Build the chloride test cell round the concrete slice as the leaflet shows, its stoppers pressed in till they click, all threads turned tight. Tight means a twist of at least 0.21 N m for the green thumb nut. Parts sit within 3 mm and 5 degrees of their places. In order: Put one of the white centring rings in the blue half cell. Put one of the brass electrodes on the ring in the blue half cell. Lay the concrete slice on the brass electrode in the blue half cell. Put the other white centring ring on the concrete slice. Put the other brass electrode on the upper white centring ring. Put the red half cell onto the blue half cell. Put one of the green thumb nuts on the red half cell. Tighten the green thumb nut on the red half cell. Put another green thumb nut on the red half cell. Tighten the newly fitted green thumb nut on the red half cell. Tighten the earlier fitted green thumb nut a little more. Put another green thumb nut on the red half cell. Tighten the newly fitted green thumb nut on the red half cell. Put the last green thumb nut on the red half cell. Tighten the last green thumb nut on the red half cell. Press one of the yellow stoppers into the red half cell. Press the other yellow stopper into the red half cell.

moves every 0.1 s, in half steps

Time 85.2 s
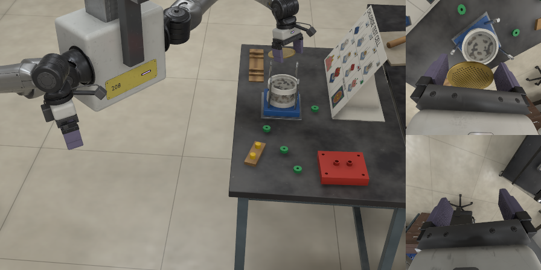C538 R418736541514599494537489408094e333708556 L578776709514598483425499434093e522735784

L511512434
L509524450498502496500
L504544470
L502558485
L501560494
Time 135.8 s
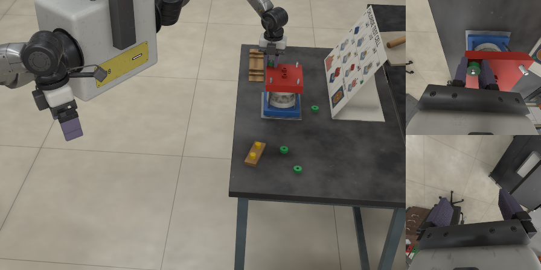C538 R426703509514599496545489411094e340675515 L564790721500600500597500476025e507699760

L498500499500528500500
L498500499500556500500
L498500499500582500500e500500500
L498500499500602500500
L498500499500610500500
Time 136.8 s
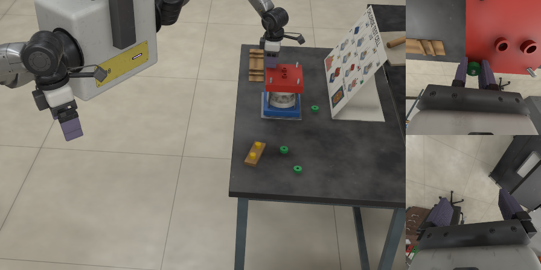C538 R426703508514599496545489411094e340675515 L564790721500600500472500404025e508698759

L497500501500612500500
L498500503500612500500e500498500
L498500503500612500500
L498500503500610500500
L498500503500610500500e500500500
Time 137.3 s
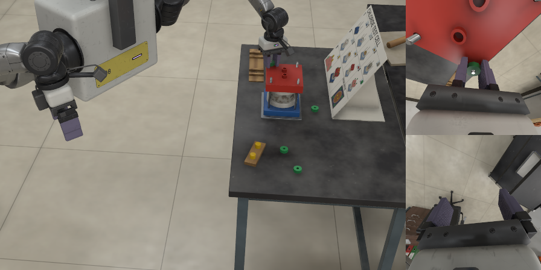C538 R426703508514599496545489411094e340675515 L564791721500600500403500477025e509697758

L498500503500608500500
L500500504500592500500
L500500504500570500500
L501500503500540500500
hold
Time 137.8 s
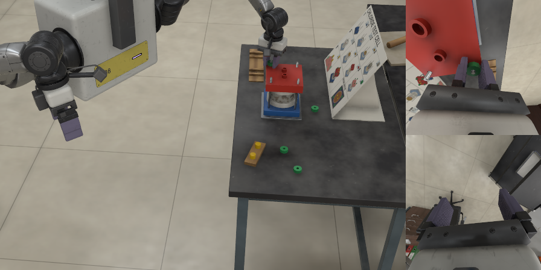C538 R426703508514599496545489411094e340675515 L563791721500600500412500548025e509696758

hold
hold
L501500503500500500510
hold
hold
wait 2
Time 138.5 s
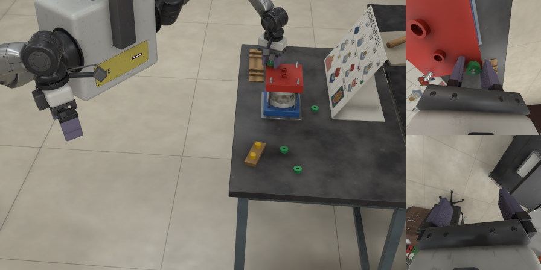C538 R426703509514599496545490411094e340675515 L563791721500600500413500549035e509696758

hold
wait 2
L500488500e491502504
L499474497500498500509e484500507
L500456488501492498500
L501444475502486497500
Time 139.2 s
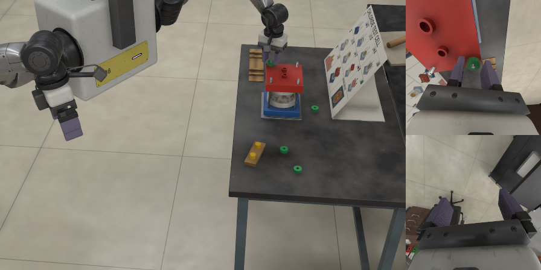C538 R426703509514599496545489411094e340675515 L563785720501600500411500546035e507695759

L500452458504478493500
L499466443505470491500
L499484436503466490500
L501494436503466490500
L501500436504466489500
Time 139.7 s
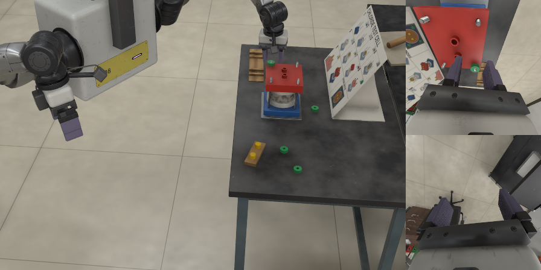C538 R426703508514599496545489411094e340675515 L563777707507600505403506524044e510696758

L501502436503466488500
L499506436503466488500e542532481
L498508438503466488500e548530475
L499510439501464487500e551528470
L502512438499464486500
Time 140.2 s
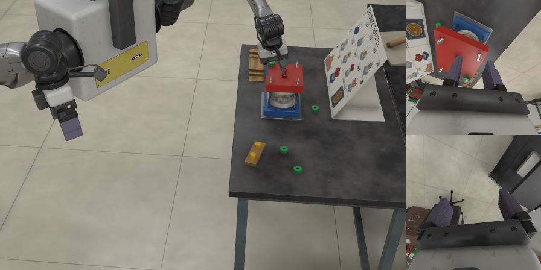C538 R426703508514599495545489411094e340675515 L563779688517598512402518489044e523703751

L501516440498466487500
L498518441498466487500
L498522441499466486500
L500524442499466486500
L501526444498468485500
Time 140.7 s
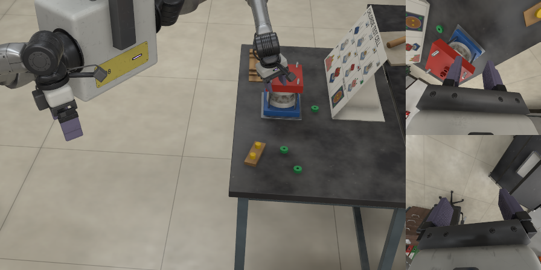C538 R426703509514599496545489411094e340675515 L563784672525595518414530459044e538711739

L500528446498468485500
L498530445496466484500
L499532443496468484500
L501534444496468484500
L501534444494468483500
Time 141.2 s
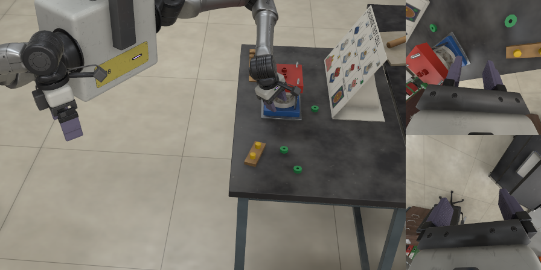C538 R426703509514599496545489411094e340675515 L563793657533592524435540435044e549722723

L500534446495468481500e531536432
L500534446495470481500
L501532444492470481500
L498534445492470481500
L499532448492470481500
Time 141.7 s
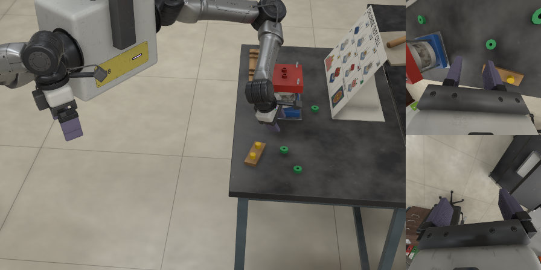C538 R426703509514599496545490411094e340675515 L563802642541587529465544418044e556733704

L499530451492474481500
L501522463495480485500
L500514477496488491500
L499506490
hold
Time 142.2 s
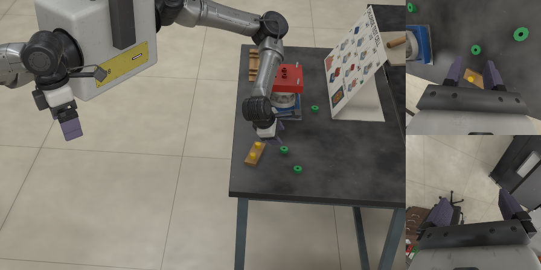C538 R426703508514599496545489411094e340675515 L563807634545583533484544412044e556741694

hold
L503508502496500507500
L509516505490500513500
L513522510485500521500
L516528512478498529500
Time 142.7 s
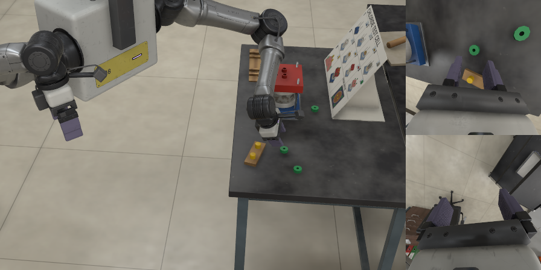C538 R426703508514599496545489411094e340675515 L564810635537589527480536409044e556740698

L516532512476498532500
L516532512477500531500
L516532512477500531500
L514534511477500531500
L513538510480500525500
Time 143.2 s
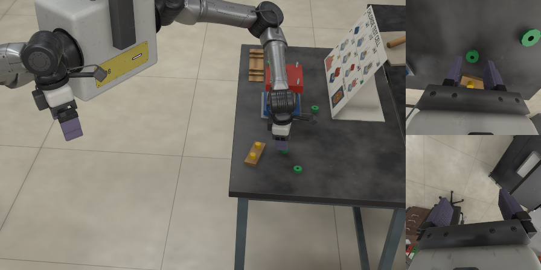C538 R426703509514599496545489411094e340675515 L569819638509599507474509404044e553738707

L509540508487500518500
L503536502492500509500
L500528500
L500516500
hold
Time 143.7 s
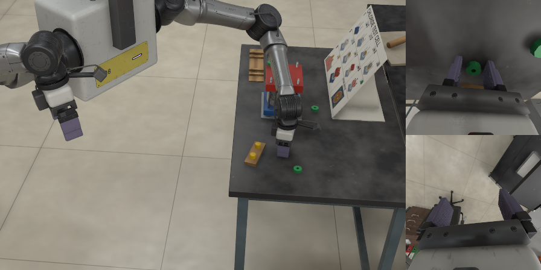C538 R426703509514599496545490411094e340675515 L570827639500600500474500403044e552741707

hold
L500500500500500500473
hold
hold
hold
